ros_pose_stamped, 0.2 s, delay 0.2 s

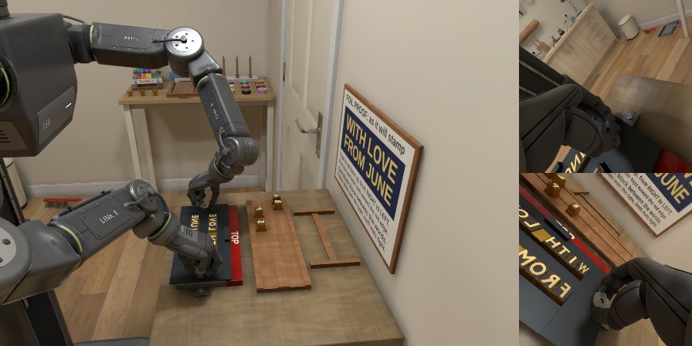R 402 -192 34, 3 0 -100, 100 3 3, 18, tips 13 25 104, 20 55 105, 5 55 105, -8 36 47, -18 35 43. L 406 50 35, -4 2 -100, 91 -42 -5, 17, tips 13 -24 104, 20 -52 105, 5 -55 106, -8 -36 47, -18 -35 42. Base. Camera 462 -766 555, 9 88 -47, 99 -11 0
right_pose: {position: {x: 0.4018, y: -0.1919, z: 0.0340}, orientation: {x: 0.698, y: 0.716, z: 0.012, w: 0.009}}
right_gripper: {position: 0.0180}
right_thumb: {thumb_x: 0.0134, thumb_y: 0.0246, thumb_z: 0.1040}
right_index: {index_x: 0.0203, index_y: 0.0553, index_z: 0.1047}
right_middle: {middle_x: 0.0046, middle_y: 0.0549, middle_z: 0.1045}
right_ring: {ring_x: -0.0084, ring_y: 0.0356, ring_z: 0.0471}
right_little: {little_x: -0.0182, little_y: 0.0351, little_z: 0.0426}
left_pose: {position: {x: 0.4058, y: 0.0504, z: 0.0352}, orientation: {x: -0.842, y: -0.540, z: 0.012, w: 0.020}}
left_gripper: {position: 0.0174}
left_thumb: {thumb_x: 0.0128, thumb_y: -0.0237, thumb_z: 0.1042}
left_index: {index_x: 0.0205, index_y: -0.0524, index_z: 0.1051}
left_middle: {middle_x: 0.0053, middle_y: -0.0548, middle_z: 0.1055}
left_ring: {ring_x: -0.0084, ring_y: -0.0360, ring_z: 0.0471}
left_little: {little_x: -0.0183, little_y: -0.0354, little_z: 0.0424}
base: {forward: 0.0000, left: 0.0000, turn_left: 0.000}

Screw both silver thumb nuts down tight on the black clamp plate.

right_pose: {position: {x: 0.4030, y: -0.1918, z: 0.0352}, orientation: {x: 0.676, y: 0.737, z: 0.013, w: 0.008}}
right_gripper: {position: 0.0050}
right_thumb: {thumb_x: 0.0134, thumb_y: 0.0235, thumb_z: 0.1040}
right_index: {index_x: 0.0203, index_y: 0.0563, index_z: 0.1047}
right_middle: {middle_x: 0.0046, middle_y: 0.0559, middle_z: 0.1045}
right_ring: {ring_x: -0.0085, ring_y: 0.0358, ring_z: 0.0471}
right_little: {little_x: -0.0179, little_y: 0.0351, little_z: 0.0424}
left_pose: {position: {x: 0.4059, y: 0.0482, z: 0.0367}, orientation: {x: -0.825, y: -0.565, z: 0.011, w: 0.015}}
left_gripper: {position: 0.0045}
left_thumb: {thumb_x: 0.0128, thumb_y: -0.0226, thumb_z: 0.1041}
left_index: {index_x: 0.0203, index_y: -0.0535, index_z: 0.1051}
left_middle: {middle_x: 0.0044, middle_y: -0.0549, middle_z: 0.1055}
left_ring: {ring_x: -0.0086, ring_y: -0.0353, ring_z: 0.0471}
left_little: {little_x: -0.0180, little_y: -0.0354, little_z: 0.0423}
